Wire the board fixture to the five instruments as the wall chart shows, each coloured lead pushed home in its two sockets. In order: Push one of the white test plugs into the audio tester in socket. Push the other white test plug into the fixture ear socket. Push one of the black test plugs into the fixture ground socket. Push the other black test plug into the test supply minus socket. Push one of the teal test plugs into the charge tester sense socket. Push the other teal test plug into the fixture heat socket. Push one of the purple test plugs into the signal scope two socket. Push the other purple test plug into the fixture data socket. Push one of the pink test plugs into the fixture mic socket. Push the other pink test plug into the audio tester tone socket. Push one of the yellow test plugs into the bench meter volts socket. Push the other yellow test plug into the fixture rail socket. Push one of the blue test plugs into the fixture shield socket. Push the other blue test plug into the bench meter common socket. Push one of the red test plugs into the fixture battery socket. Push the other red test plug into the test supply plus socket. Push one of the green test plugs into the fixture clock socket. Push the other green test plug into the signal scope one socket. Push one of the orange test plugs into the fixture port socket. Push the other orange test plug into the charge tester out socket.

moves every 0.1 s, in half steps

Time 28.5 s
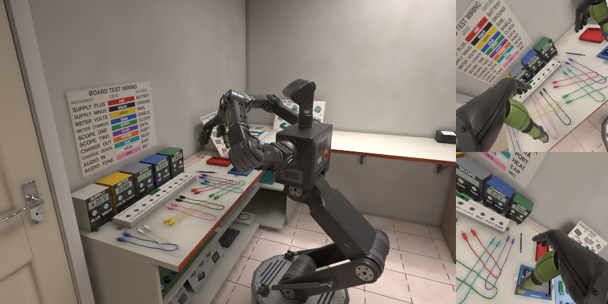C517 R495596619499600500419499558096t515488623i521606624m504606625r487607622l472604602e559562667 L484584546500600501581500441096t515512623i521394624m504394625r487393622l472396602e512568463

R501498502 L501498502
Lm500502500
Li498500500m500519499r500511501l500502501
Li496500500m500544485r500542494l502524507
Li495500500m501555462r502564467l506554496
Lm502542456r503552448l507562468
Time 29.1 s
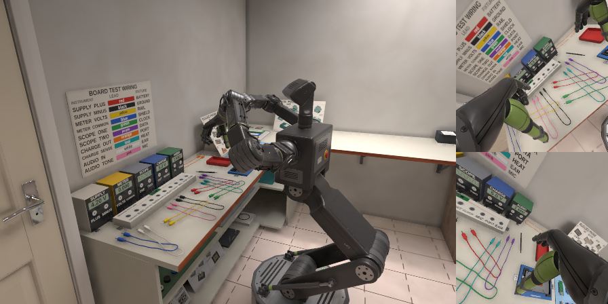C517 R495596619499600500419499558096t515488623i521606624m504606625r487607622l472604602e559562667 L483584546500600501581500442081t515512623i517394624m504438610r488436614l474422609e511568463

Li498500500m502518468r502525456l504538454
Lr501504479l502512463
Lm501501494r500500495l500500484
Lm500500496r500499495l501500494
Rm500498500
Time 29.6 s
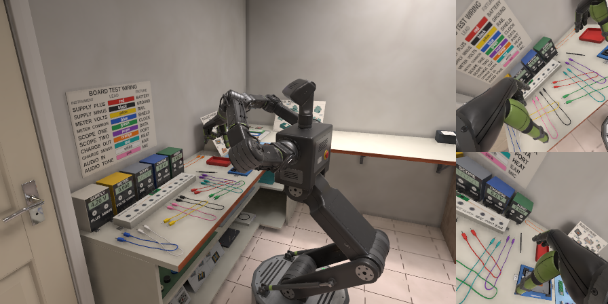C517 R495596619499600500419499558096t515488623i521606624m504606625r487607622l472604602e559562667 L483584546500600501581500441072t515512623i516395624m506456575r490460568l479462560e511568463

Ri498500500m500481499r500489501l500498501 Lm500500498r500500498
Ri496500500m500456485r500458494l502476507 Lr500500499
Ri495500500m502444462r502436467l506446496
Rm502458456r503448447l507438468
Ri498500500m502482468r502476456l504462454
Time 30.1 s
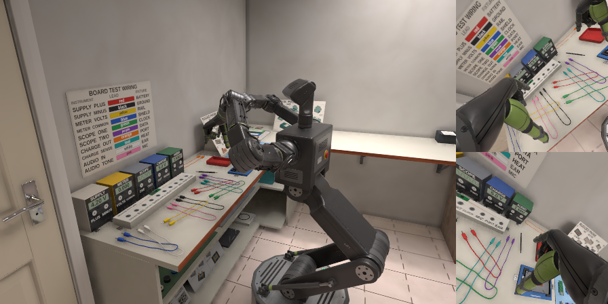C517 R495596619499600500419499558072t515488623i516604624m506545585r490540581l478541587e559562667 L483584546500600501581500441072t515512623i516395624m506456574r490460567l479461559e511568463

Rl502488463
Rm500499494l500500484
Rm500500496r500501495l501500494
R503500500r500501496l501500498
R503502498497500500500
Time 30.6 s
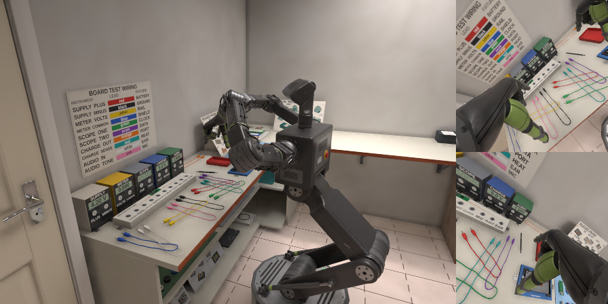C517 R495596619499600500419499558072t515488623i516605624m506544575r490540567l479539560e559562667 L483584546500600501581500441072t515512623i516395624m506456574r490460567l479461559e511568463

R504506492492500499500e500500500
R505510486488502497500e500498500
R506514481482502496500e500500500
R507520472478504494500e500502500
R510522466471506491500e500502500
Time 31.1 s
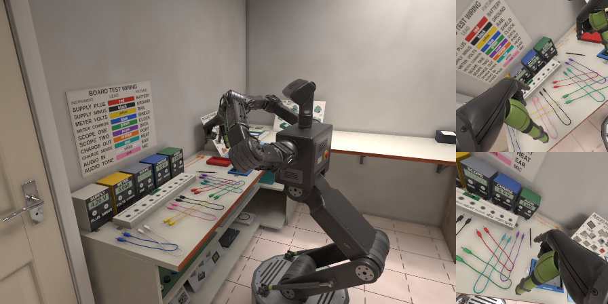C517 R497601612503599484421512559072t515488623i516605624m506544575r490540567l479539560e559562667 L483584546500600501581500441072t515512623i516395624m506456574r490460567l479461559e511568463

R510522460466508490500e501500502
R514522455462510488500e501500502
R518520450458514484500e501502502
R519516444451520481500e500506503
R518512440447524479500e501504504
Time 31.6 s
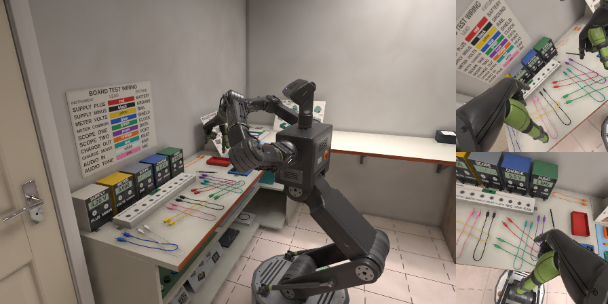C517 R501606597511583445433547558072t515488623i516605624m506544575r490540567l479539560e560563668 L483584546500600501581500441072t515512623i516395624m506456574r490460567l479461559e512568464

R517504438444528474500e502502503
R514496438440534469500e502502503
R507486438438540466500e502506506
R501474440432546461500e502512509
R493464446427550454500e501520512
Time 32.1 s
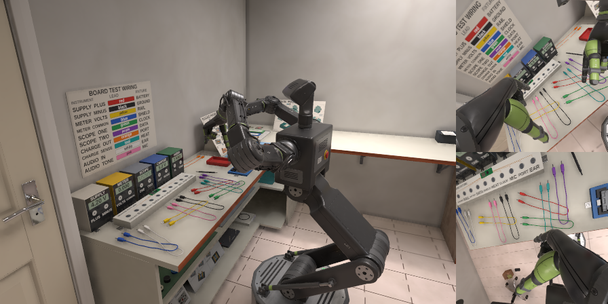C517 R502601577501533406474591532072t515488623i516606624m506544575r490540567l479539560e560564670 L483584546500600501581500441072t515512623i516395624m506456574r490460567l479461559e511568464

R483452453424552447500e498530514
R471444464420556442500e495536514
R457440479417558434500e496542515
R444442499414558424500e496548515
R433450520413560418500e497556517
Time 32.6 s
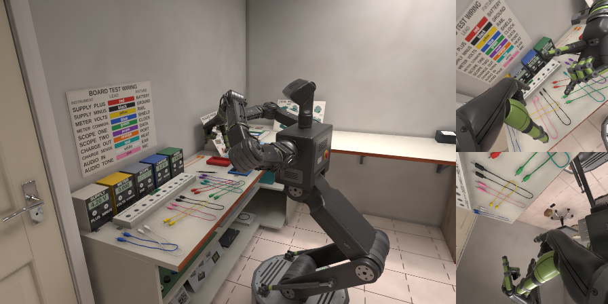C517 R488584572449475418531584455072t515488623i516606624m506544575r490540567l479539560e560573674 L483584546500600501581500441072t515512623i516395624m506456574r490460567l479461559e511568463

R426466537412558411500e495562514
R426480544409556403500e494562509
R432490540408552399500e491552502
R447494526415546401500e489536495
R466498508421540406500e482526486
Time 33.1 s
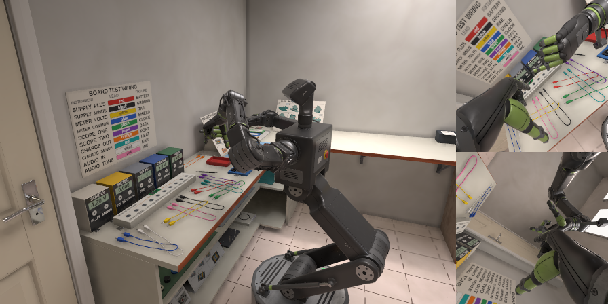C517 R468581583404502472527484405072t515488623i516606624m506544575r490540567l479539560e558586675 L483584546500600501581500441072t515512623i516395624m506456574r490460567l479461559e511568463

R482500493430534415500e477520479
R493504490438532419500e480506480
R501512494448534422500e483494480
R505514506454538427500e487482482
R509512518462540434500e491466484
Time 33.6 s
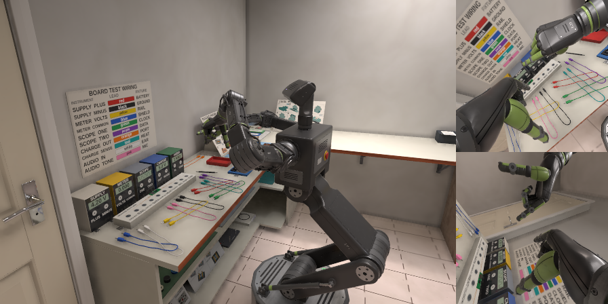C517 R467586582418555486472439426072t515488623i516606624m506544575r490540567l479539560e554586671 L483584546501600501581500441072t515512623i516395624m506456574r490460567l479461559e512568464

R508506531469546441500e496456488
R512504541473550446500e499452488
R519502546476552451500e503448488
R524502547480552455500e506448488
R528506549480554460500e506454488
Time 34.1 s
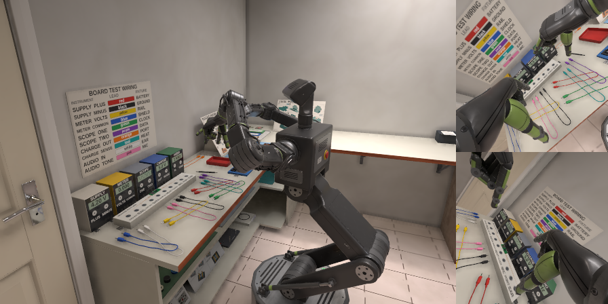C517 R473589595453588497415454474072t515488623i516606624m506544575r490540567l479539560e555574668 L483584546500600501581500441072t515512623i516395624m506456574r490460567l479461559e512568464

R532506551483554463500e507460490
R536510553487552465500e507468492
R536514553489550468500e507472492
R537514550490548473500e506476495
R536512546492544476500
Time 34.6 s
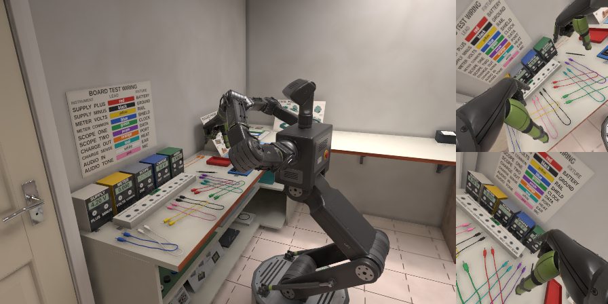C517 R484594608481598500405481524072t515488623i516606624m506544575r490540567l479539560e557565667 L483584546500600501581500441072t515512623i516395624m506456574r490460567l479461559e512568464

R535510541495540479500
R533508538496536481500
R530506535498532484500
R527504527501526487500
R524502522500522490500
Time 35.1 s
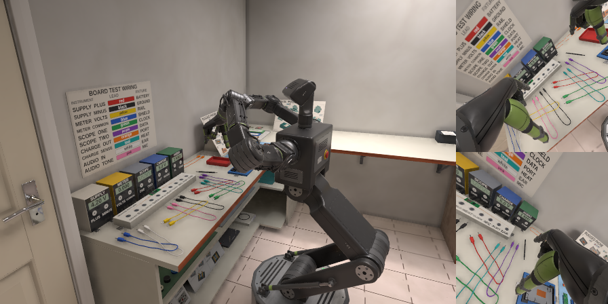C517 R493596617495600500415496552072t515488623i516606624m506544575r490540567l479539560e559563667 L483584546500600501581500441072t515512623i516395624m506456574r490460567l479461559e511568463

R517500517498518491500
R514500512500512493500
R509498506
R504498502
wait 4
R504498502
hold
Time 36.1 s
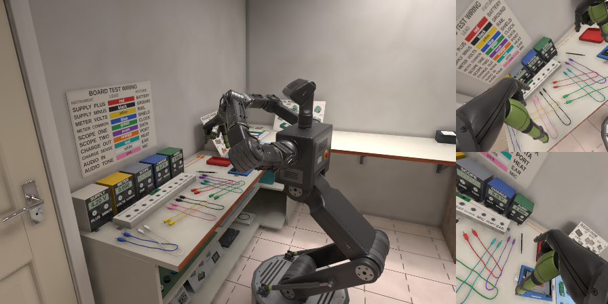C517 R495596619499600500419499558072t515488623i516606624m506544575r490540567l479539560e559562667 L483584546500600501581500441072t515512623i516395624m506456574r490460567l479461559e511568463

R502498503
hold
hold
Rt500505501i500495501e502492496 L498500501500490500500t500495501i500505501
R503498500500502500500t500512501i500489501 L492504499500480500500t500488501i500511501
Rt500513501i500487501e506482495 L474516492502468499500t500487501i500513501
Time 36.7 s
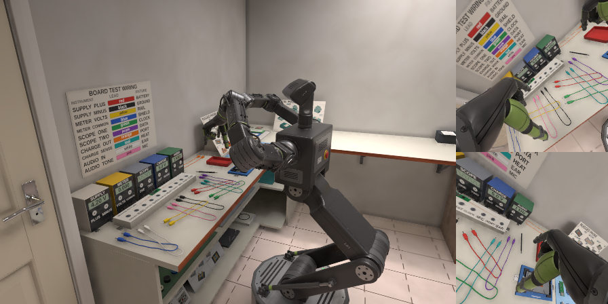C517 R495596619499600500419499559064t515493624i516600625m506544575r490540567l479539560e559561667 L482585546501600501585500448064t515507624i516400625m506456574r490460567l479461559e512567464

Rt500513500i500487500 L451530484502458499500t500487500i500513500
R501498502t500512500i500487500 L432542478503456500500t500488500i500513500
Rt500513500i500487500 L421550474502456503500t500487500i500513500
Rt500513500i500487500 L418554469504458505500t500487500i500513500
Rt500512500i500488500 L418556466505458506500t500488500i500512500
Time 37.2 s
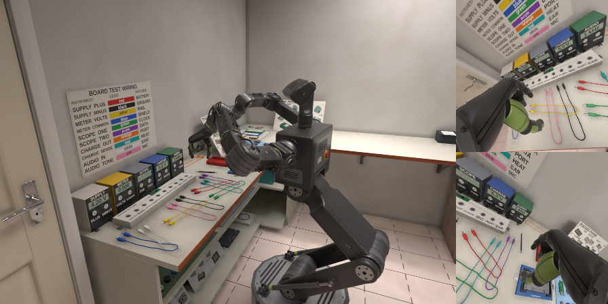C517 R495596619499600500419499559033t515513624i516579625m506544575r490540567l479539560e560559667 L464597540500600504599501485033t515487624i516421625m506456574r490460567l479461559e508573464

Rt500510500i500488500 L423554462508456507500t500490500i500512500
R502500503t500508500i500490500 L429552460509456508500t500492500i500510500e498532494
Rt500509500i499496500e502494496 L438550456510456510500t500491500i500504500e523490488
Rt500503500i499497500 L443548450513456511500t500497500i499503500e532474486
Rt500504500 L443546440514458509500t500496500e533470488
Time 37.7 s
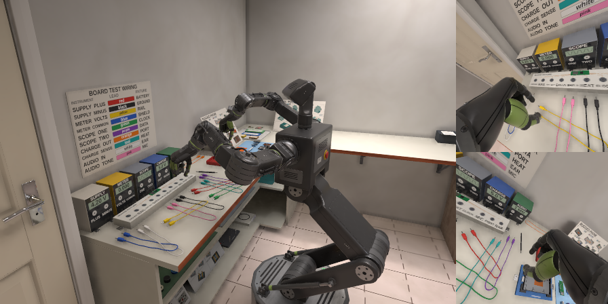C517 R495596620499600500419499559014t515527624i515567625m506544575r490540567l479539560e561558667 L444613529490599511596506526014t515473624i516433625m507456574r490460567l479461559e509577462

Rt500503499i500496499m500500499r500500499l500500499 L440550432514460509500t500497499i500504499
Rt501512497i502487497m500500497r500500497l500500498 L440552428515460511500t501488497i502513497m500500498r500500498l500499498
Rt500504499i501495499m500500499r500500499l500500499 L440552428515462511500t500497499i501504499m499500500r500500499l500499500
Rt500509498i501491498m500500498r500500498l500501498 L442554428517462510500t500492498i501508498m500500498r500499498l500499499
Rt499495502i498507502m500500502r500500501l500500501 L448558432519460509500t499505502i499493502m500500501r500500501l500500501
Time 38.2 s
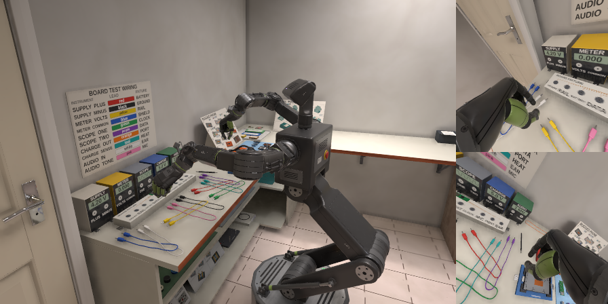C517 R495596619499600500419499559002t516534623i516558624m506544573r490540565l479539559e561558667 L429626512479596519582507556002t516466623i516442624m506456573r490460565l479460558e513575460

Ri499507502 L456566440519462509500m500500501r500500501
L465570452516468508500r500500501
L479556471509482506500
L491538487
L499518496
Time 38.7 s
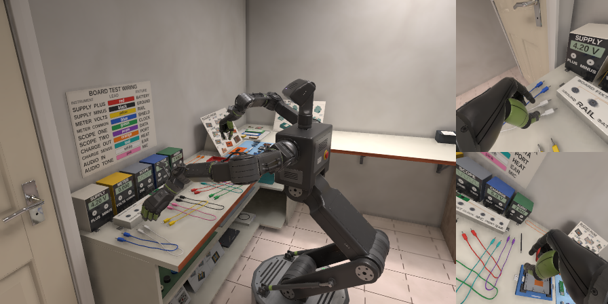C517 R495596619499600500419499559009t515530625i516564626m506544575r490540566l479539559e561558667 L419644499468591525565502576010t515471625i516436625m506456574r490460566l479461559e510579461

hold
hold
hold
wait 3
L504494502
hold
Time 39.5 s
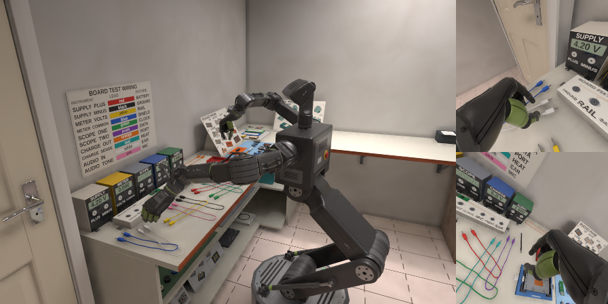C517 R495596619499600500419499559010t515529625i516564626m506544575r490540566l479539559e561558667 L419645499468591525565502576010t515471625i516436625m506456574r490460566l479461559e510579461

hold
hold
L496504505500498500500
L491510512
L484518519
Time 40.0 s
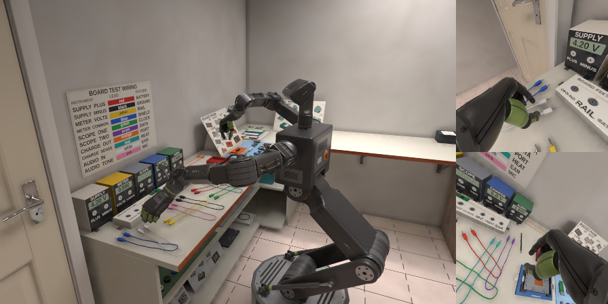C517 R495596619499600500419499559010t515529625i516564626m506544575r490540566l479539559e561558667 L417647501468591524564502577010t515471625i516436625m506456574r490460566l479461559e508581462

L479522523
L479526523
L483530517500498500500
L493524510
L499514506
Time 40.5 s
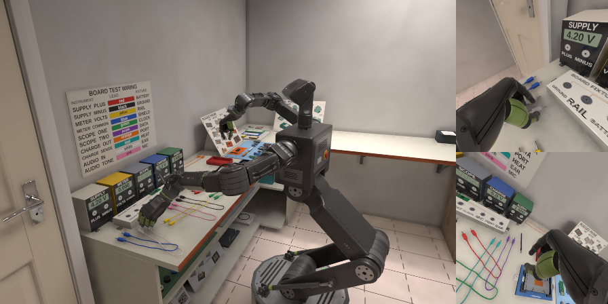C517 R495596620499600500419499559010t515529625i516564626m506544575r490540566l479539559e561558667 L413654505468592524564502577010t515471625i516436625m506456574r490460566l479461559e502589465

L501506502
L503500500
hold
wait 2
L503498500
L502502499
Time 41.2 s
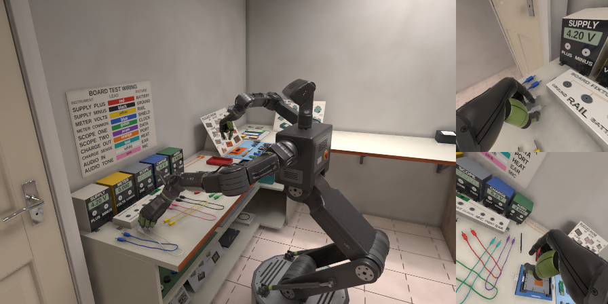C517 R495596620499600500419499559010t515529625i516564626m506544575r490540566l479539559e561558667 L413655506468591524564502577010t515471625i516436625m506456574r490460566l479461559e502590465

L502504499
L501506502
L501506502
L503506500
L503506500
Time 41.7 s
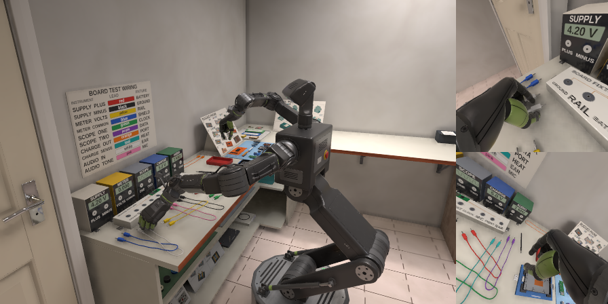C517 R495596620499600500419499559010t515529625i516564626m506544575r490540566l479539559e561558667 L413658505468591524564502577010t515471625i516436625m506456574r490460566l479461559e501591465

L501506502
L500506500
L503498500
hold
hold
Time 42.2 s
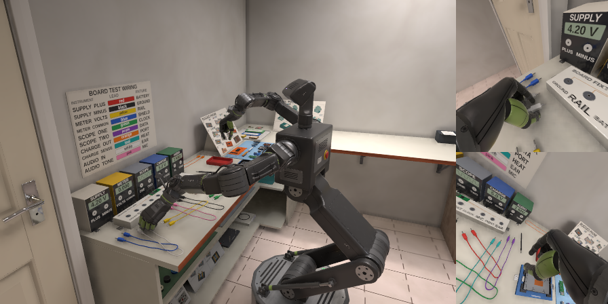C517 R495596619499600500419499559010t515529625i516564626m506544575r490540566l479539559e561558667 L413658505468591524564502577010t515471624i516436625m506456574r490460566l479461559e501591465

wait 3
Lt500501499
hold
L500496500
L500496500
Lt500500501
hold
Lt500496501i500505500
Lt500495500
Lt500494500i500505500
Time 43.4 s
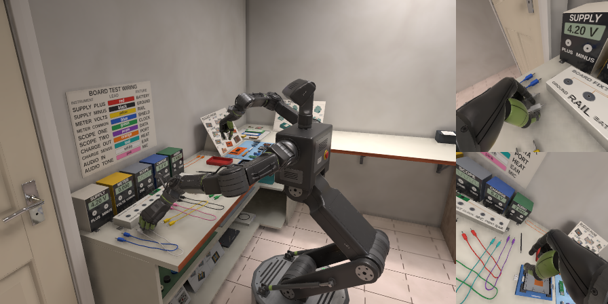C517 R495596620499600500419499559010t515529625i516564626m506544575r490540566l479539559e561558667 L413658505468591524564502577006t515469625i516440626m506456574r490460566l479461559e501591465

Lt500494500i501505500
Lt500495500i501505500
Lt500498499i500502499
Lt500492497i501508497m500500499r500500499
Lt501486495i502513495m500500497r500500497l500500497
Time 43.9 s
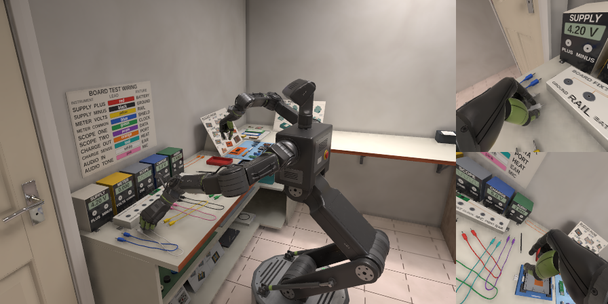C517 R495596620499600500419499559010t515529625i516564626m506544575r490540566l479539559e561558667 L413658505468591524564502577002t515466625i516442626m506456574r490460566l479461559e501591465

Lt501485495i502514495l501500497
Lt501491497i501509497m500500497r500500497
Lt501493498i501507498m500500497r500500497l501499498
Lm500500497l500500498
Lm500500497r500500497l500500498
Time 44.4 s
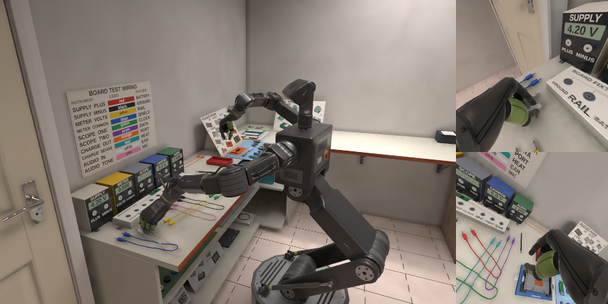C517 R495596620499600500419499559010t515529625i516564626m506544575r490540566l479539559e561558667 L413658505468591524564502577001t515465624i516443626m506456569r490460561l479460555e501591465

Lm500500497r500500497l500500498
hold
Lm500500497r500499498l500499498
R504498502 L503494500
R505498504 L503492500
R506496505 L503486500m500500499r500498499
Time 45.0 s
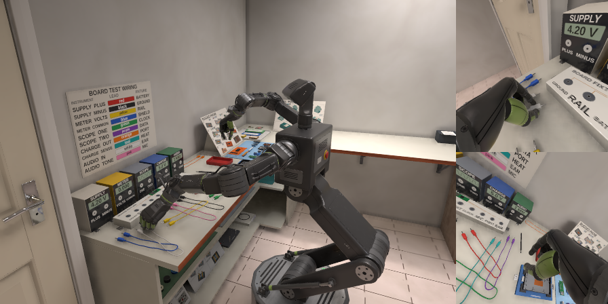C517 R495596620499600500419499559010t515529625i516564626m506544575r490540566l479539559e561558667 L413658505468591524564502577001t515465624i516443626m506456565r490459558l478459552e501591465

R509496508 L503482500
R511494512 L504474499
R512494516 L506468498
R515492521 L509462496498502501500
R518492521 L511456495
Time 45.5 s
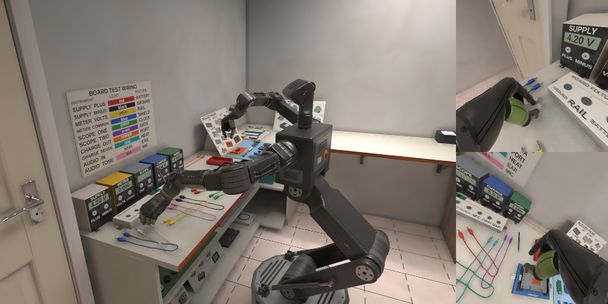C517 R498595623499600500419499559010t515529625i516564626m506544575r490540566l479539559e564559670 L414651505467591524564503577001t515465624i516443626m506456565r490458557l478459552e503587464

R521492525 L511448495500500503500
R522492526 L512442493500502503500
R522492531 L513434491498502501500
R524492532 L515428489497502502500
R525492534 L517422490498502504500
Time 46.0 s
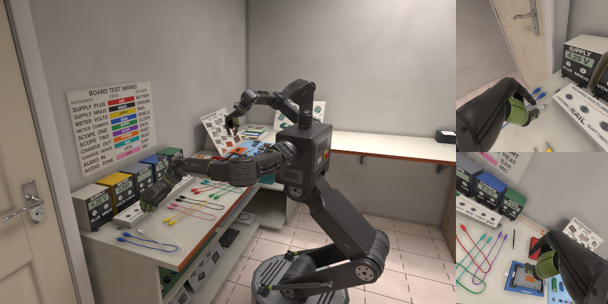C517 R503593631499600500419499559010t515529625i516564626m506544575r490540566l479539559e571560676 L417635502466591523565505576001t515465624i516443626m506456565r490458557l478459552e509580462

R526492535 L517416490
R529492536 L517414490497502502500
R526492535 L516412488497502502500
R525494534e533500518 L516412488498502504500
R524496532 L516412488
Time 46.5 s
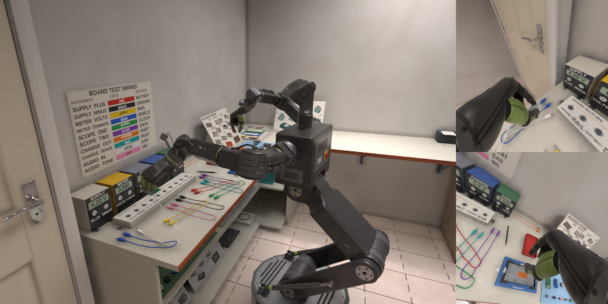C517 R510592640499600500419499559010t515529625i516564626m506544575r490540566l479539559e580561682 L420611498463590522566509575001t515465624i516443626m506456565r490458557l478459552e516573459

R524496532 L517412490498502501500
R524498532 L516410491497502502500
R524500532 L514410495498502504500
R522500531 L512410493498502504500
R521500529 L511410495
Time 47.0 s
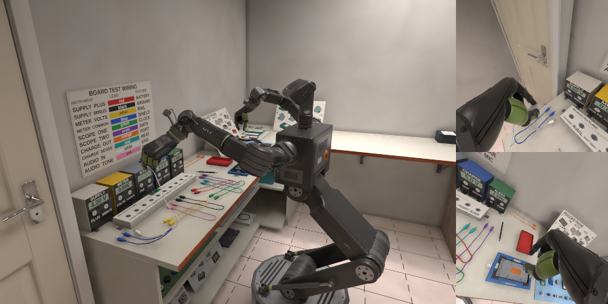C517 R516592649499600500419499559010t515529625i516564626m506544575r490540566l479539559e589564687 L424587495461590521566512574001t515465624i516443626m506456565r490458557l478459552e518570459

R521502529 L510410497497502502500
R520504530 L509410498498502504500
R520502530 L509408498498502504500
R521502529 L508408501
R521504529 L507408502500502503500
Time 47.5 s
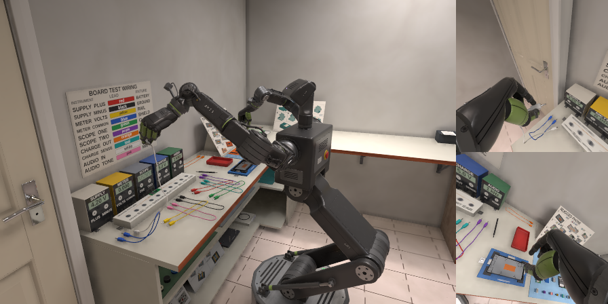C517 R522593656499600500419499559010t515529625i516564626m506544575r490540566l479539559e597567691 L426563494460589520567514573001t515465624i516443626m506456565r490458557l478459552e518560464

R520506527 L507410502498502504500
R520504527 L506410501498502504500t502493498
R519504526 L504412502
R518506524e529506506 L504416502
R517506523 L505424504498502501500
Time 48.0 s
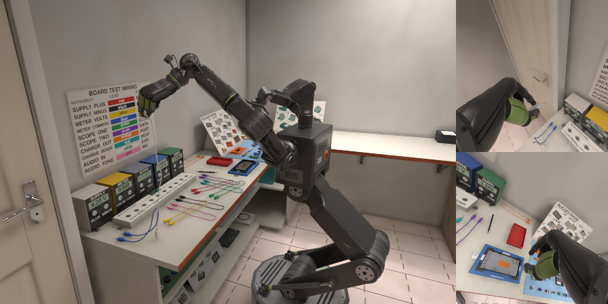C517 R527594663499600500419499559010t515529625i516564626m506544575r490540566l479539559e605570693 L427539493459589519567516572001t516465624i516443626m506456565r490458557l478459552e519545474

R515504521 L504432505
R514504519 L502438503
R513502518 L501444502500500503500
R511502515 L502452503
R509502513 L502460503
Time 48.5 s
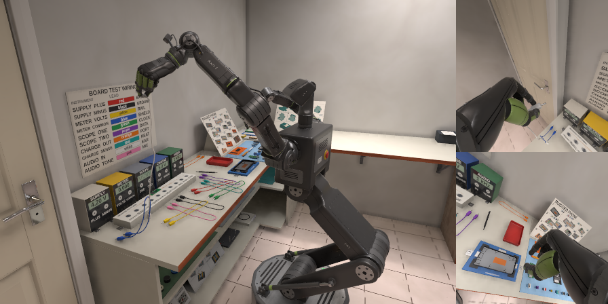C517 R530595668499600500419499559010t515529625i516564626m506544575r490540566l479539559e610573694 L427523493458589519568517572001t516465624i516443626m506456565r490458557l478459552e518536484

R508502511 L501466502
R506502508 L501474502
R504500505 L501482502
R502498503 L501486502
R502498503
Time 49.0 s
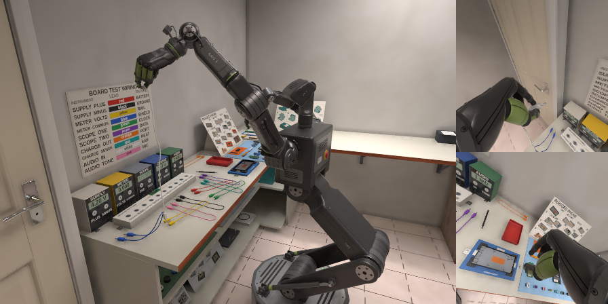C517 R531596670499600500419499559010t515529625i516564626m506544575r490540566l479539559e612574695 L427517493458589519567517572001t516465624i516443626m506456565r490458557l478459552e517532490

hold
hold
hold
hold
hold
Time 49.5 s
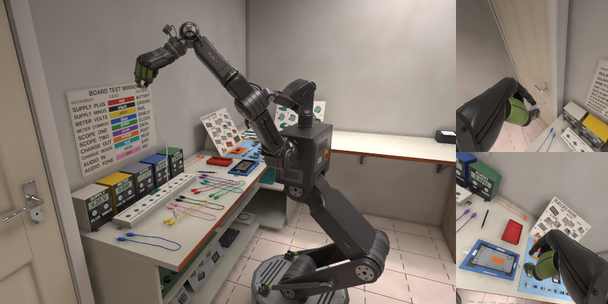C517 R532596670499600500419499559010t515529625i516564626m506544575r490540566l479539559e612574695 L427517493458589519567517572001t516465624i516443626m506456565r490458557l478459552e517532490

hold
hold
hold
hold
hold
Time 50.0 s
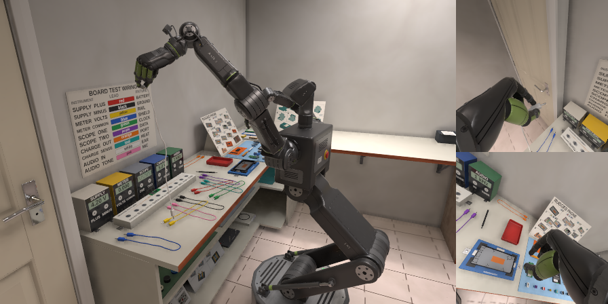C517 R532596670499600500419499559010t515529625i516564626m506544575r490540566l479539559e612574695 L427517493458589519567517572001t516465624i516443626m506456565r490458557l478459552e517532490

hold
Lt499493498
hold
hold
hold
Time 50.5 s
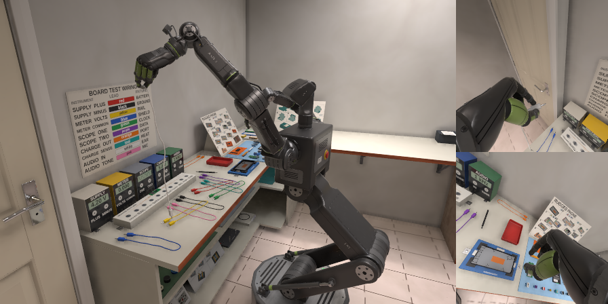C517 R532596670499600500419499559010t515529625i516564626m506544575r490540566l479539559e612574695 L427517493458589519567517572001t515465624i516443626m506456565r490458557l478459552e517532490

hold
hold
hold
hold
Lt501493498i501508497
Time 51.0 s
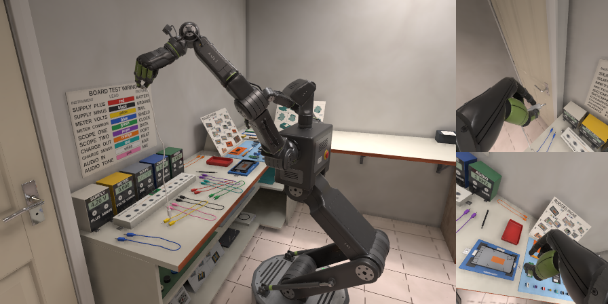C517 R532596670499600500419499559010t515529625i516564626m506544575r490540566l479539559e612574695 L427517493458589519567517572001t515465624i516443626m506456565r490458557l478459552e517532490

hold
hold
hold
hold
hold
